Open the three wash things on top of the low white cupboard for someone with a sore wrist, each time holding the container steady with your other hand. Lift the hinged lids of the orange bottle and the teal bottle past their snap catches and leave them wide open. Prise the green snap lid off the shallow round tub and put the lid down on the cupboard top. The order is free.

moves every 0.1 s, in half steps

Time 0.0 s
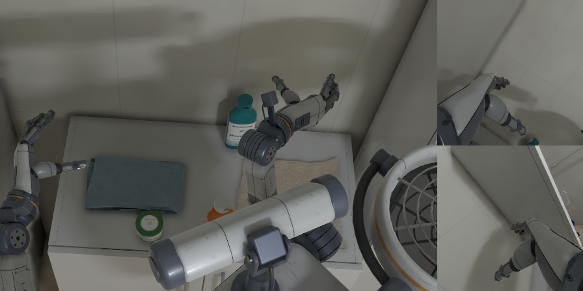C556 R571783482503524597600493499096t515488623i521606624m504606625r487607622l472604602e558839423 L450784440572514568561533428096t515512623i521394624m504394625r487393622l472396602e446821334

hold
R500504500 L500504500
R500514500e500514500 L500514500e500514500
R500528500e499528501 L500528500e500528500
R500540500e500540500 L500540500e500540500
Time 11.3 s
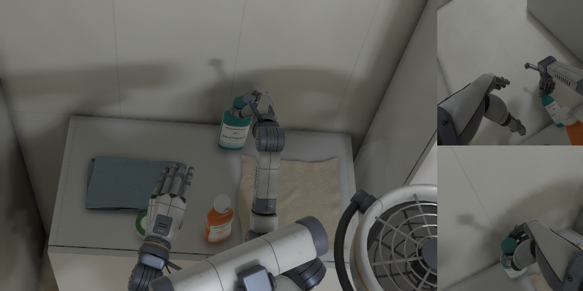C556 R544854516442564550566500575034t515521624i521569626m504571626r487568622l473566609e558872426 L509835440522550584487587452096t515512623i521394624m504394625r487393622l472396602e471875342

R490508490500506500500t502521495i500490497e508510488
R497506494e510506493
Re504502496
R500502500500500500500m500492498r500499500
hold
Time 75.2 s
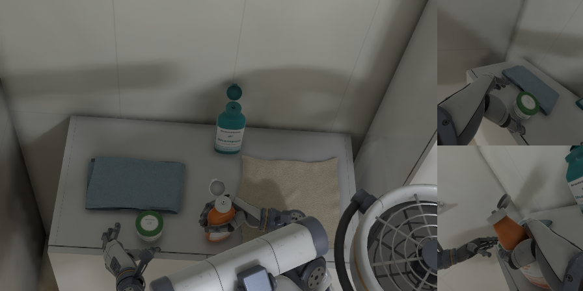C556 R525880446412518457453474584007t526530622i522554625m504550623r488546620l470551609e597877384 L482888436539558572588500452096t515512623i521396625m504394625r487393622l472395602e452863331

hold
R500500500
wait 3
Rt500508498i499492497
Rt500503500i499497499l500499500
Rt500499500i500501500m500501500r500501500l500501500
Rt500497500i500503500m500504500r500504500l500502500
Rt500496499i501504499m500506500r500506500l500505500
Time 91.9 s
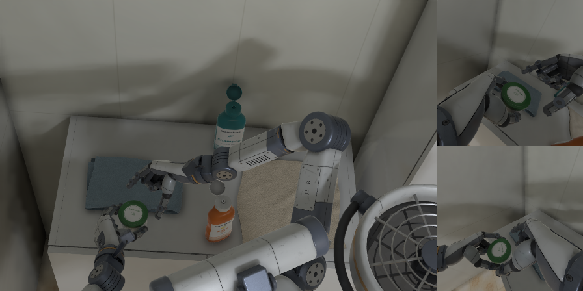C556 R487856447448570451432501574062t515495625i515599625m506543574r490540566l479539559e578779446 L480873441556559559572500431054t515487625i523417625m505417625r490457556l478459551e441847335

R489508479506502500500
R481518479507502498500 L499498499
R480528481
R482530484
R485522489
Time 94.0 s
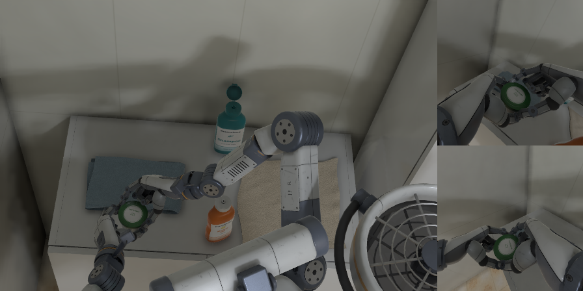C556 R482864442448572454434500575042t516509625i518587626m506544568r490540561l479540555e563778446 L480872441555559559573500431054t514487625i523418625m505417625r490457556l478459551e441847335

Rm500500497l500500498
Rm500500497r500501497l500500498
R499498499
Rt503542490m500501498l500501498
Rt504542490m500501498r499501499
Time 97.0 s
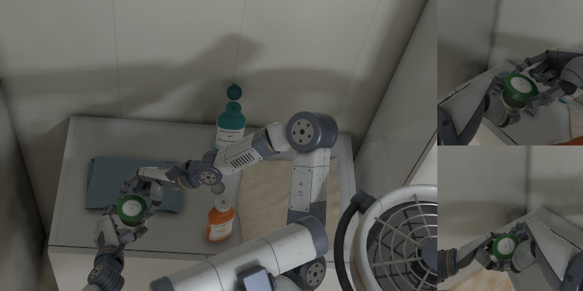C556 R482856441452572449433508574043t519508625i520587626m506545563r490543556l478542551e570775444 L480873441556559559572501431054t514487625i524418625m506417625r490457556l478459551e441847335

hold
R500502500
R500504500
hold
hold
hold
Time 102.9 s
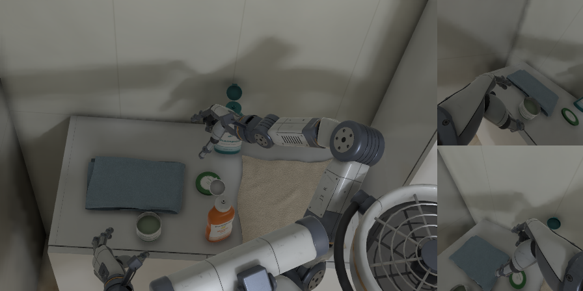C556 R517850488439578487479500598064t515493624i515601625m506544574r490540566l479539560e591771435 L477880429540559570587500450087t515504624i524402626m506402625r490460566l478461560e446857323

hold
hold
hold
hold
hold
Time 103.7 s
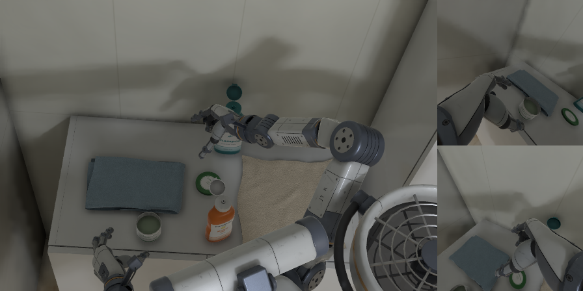C556 R517850488439578487479500598064t515493624i515601625m506544574r490540566l479539560e591771435 L477880429540559570587501450087t515504624i524402626m506402625r490460566l478461560e446857323

done
